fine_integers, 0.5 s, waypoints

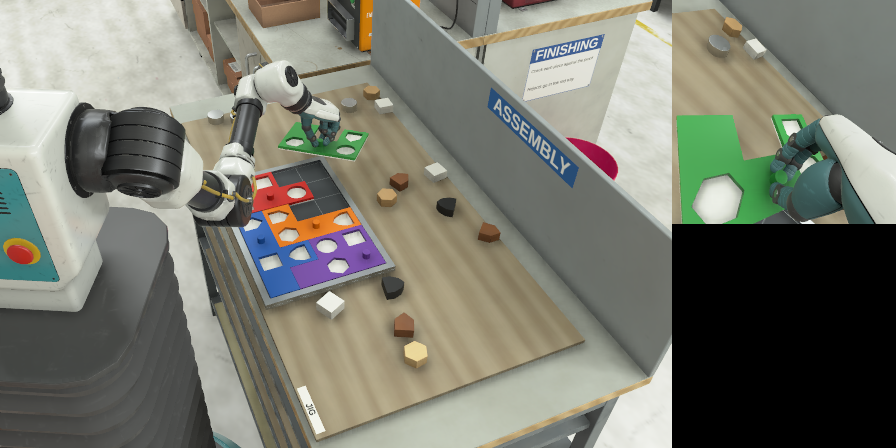R 581 -366 103, 0 0 -100, 58 -81 0, 7, tips 13 35 124, 23 57 125, 6 57 125, -10 43 56, -22 41 51. Base. Camera -692 -485 1021, 73 5 -68, 6 -100 0
58115,-36592,10255,-29917,-9560,22,731,1338,3509,12385,2324,5745,12500,561,5735,12538,-995,4308,5568,-2155,4132,5120,0,0,0

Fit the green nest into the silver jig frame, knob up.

56215,-36924,10347,-25808,-17412,1,0,1346,5010,11888,2175,4963,12205,596,4909,12190,-1007,4333,5522,-2114,4131,5132,-4,2,0
